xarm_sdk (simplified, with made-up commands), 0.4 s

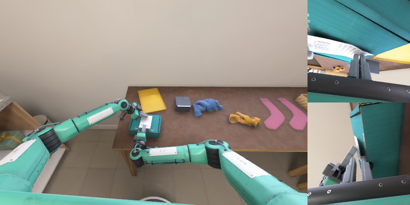R 562 92 86, 98 -3 -20, -20 1 -98, 12. L 661 93 86, 20 -67 -72, 96 29 0, 3. Base. Head 3 44. Camera 136 7 742, 71 4 -70, 6 -100 0
right.set_servo_cartesian([562.4, 92.5, 85.8, -101.7, 0.1, -91.9])
right.set_gripper_position(93)
left.set_servo_cartesian([661.2, 93.2, 86.1, 179.8, 44.2, 106.4])
left.set_gripper_position(20)
base.move(0.0, 0.0, 0.0)
head.move(3.3, 44.4)

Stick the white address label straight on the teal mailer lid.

right.set_servo_cartesian([530.6, 92.7, 85.5, -102.8, 0.0, -91.9])
left.set_servo_cartesian([660.9, 92.0, 82.7, 180.0, 44.0, 106.5])
left.set_gripper_position(49)
